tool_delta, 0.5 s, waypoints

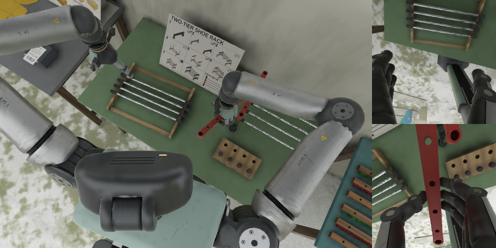R 141 967 329, 0 100 0, 66 0 -75, 16, tips 0 -18 144, 23 16 147, 0 16 146, -23 16 146. L -286 817 462, 0 100 0, 93 0 -36, 126, tips 0 76 145, 23 -74 147, 0 -74 147, -23 -74 147. Base. Camera 1260, -1 96 29, 100 1 0

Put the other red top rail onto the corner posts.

R567587500500499566485t500519492i500489497m500489496r500490496 L501501500500500500500 B500500500
